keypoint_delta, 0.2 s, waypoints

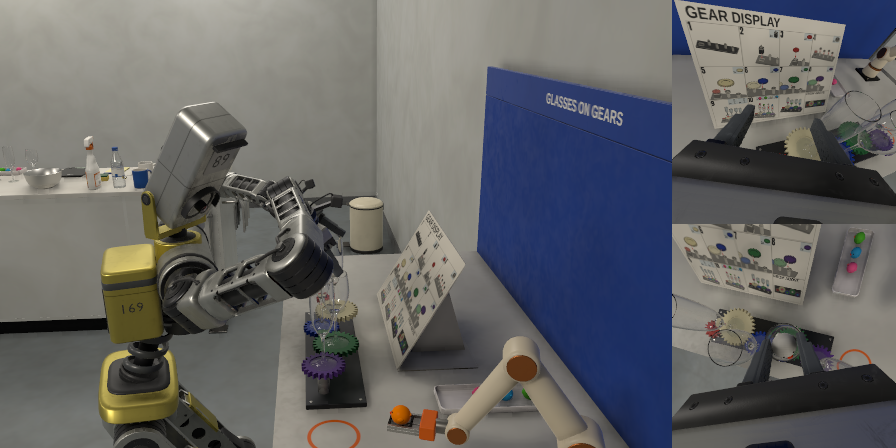R -17 501 1228, 44 87 24, 49 -1 -87, 34. L -13 528 1501, 81 50 -30, -34 0 -94, 79. Base. Camera 769, -1 31 95, 100 2 0

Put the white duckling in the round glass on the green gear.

R500499500497501507502501494 L500500500501500500501500500 B500500500
